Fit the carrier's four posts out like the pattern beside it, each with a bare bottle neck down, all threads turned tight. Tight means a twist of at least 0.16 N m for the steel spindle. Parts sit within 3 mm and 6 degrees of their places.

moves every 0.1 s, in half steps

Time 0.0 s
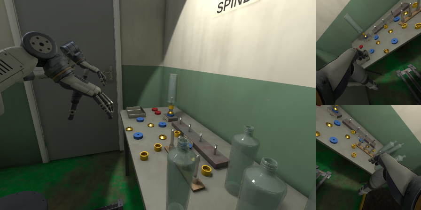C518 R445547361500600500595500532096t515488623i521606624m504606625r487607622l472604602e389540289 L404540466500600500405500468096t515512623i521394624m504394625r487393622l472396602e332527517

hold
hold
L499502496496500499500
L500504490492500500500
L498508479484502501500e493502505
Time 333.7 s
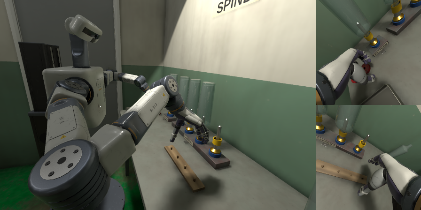C518 R530572370500600500599500514096t515487623i521601626m504607625r488607621l473603603e465550299 L494589524500600500401500487044t516483624i524424625m506423625r490460566l479461559e400536567

R500502500
hold
hold
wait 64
R502484498502500500500
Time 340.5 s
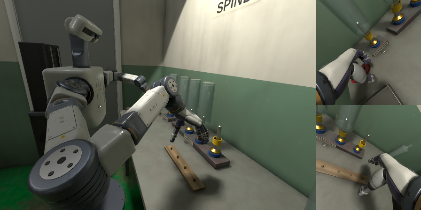C518 R530572370500600500599500514096t515487623i521601626m504607625r488607621l473603603e465550299 L494590524500600500401500486044t516483624i524424625m506423625r490460566l479461559e400536568

R504470496504502498500
R512470488508506494500
R518486482512510490500
R524498476516514488500
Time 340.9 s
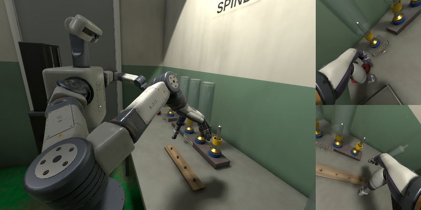C518 R532568369503600504599496510096t515487623i521601626m504607625r488607621l473603603e463549298 L494590524500600500401500486044t516483624i524424625m506423625r490460566l479461559e400536568

R529506473520518484500
R539510463526524480500
R549512453532530475500
R559516443541536469500
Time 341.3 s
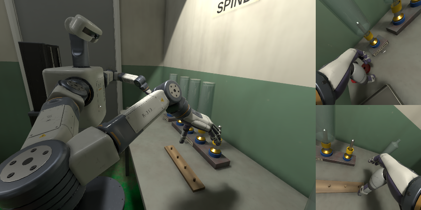C518 R540569363517597519599484494096t515487623i521601626m504607625r488607621l473603603e455548294 L494590524500600500401500486044t516483624i524424625m506423625r490460566l479461559e400536567

R567520437545542465500
R571522433549544463500
R573522433551544461500
R573522433551544461500
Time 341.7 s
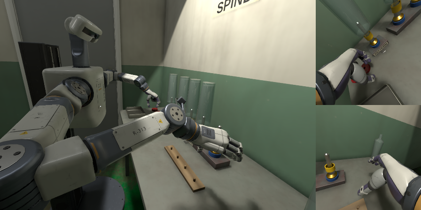C518 R554572351545581538587469461096t515487623i521601626m504607625r488607621l473603603e446546290 L494590524500600500401500486044t516483624i524424625m506423625r490460566l479461559e400536567

R573524435551544461500
R575524437551546461500
R577526439551546459500e525594530
R577524439551546461500
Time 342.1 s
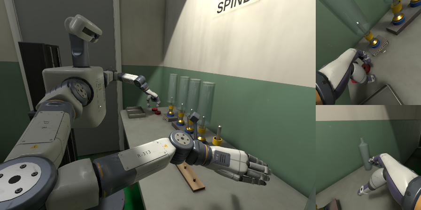C518 R569575340574552543563468429096t515487623i521601626m504607625r488607621l473603603e448557293 L494590524500600500401500486044t516483624i524424625m506423625r490460566l479461559e400536567

R575524441551544461500
R569520447547542465500e535636581
R561520455541538469500e534634597
R549516463532530475500e530616599
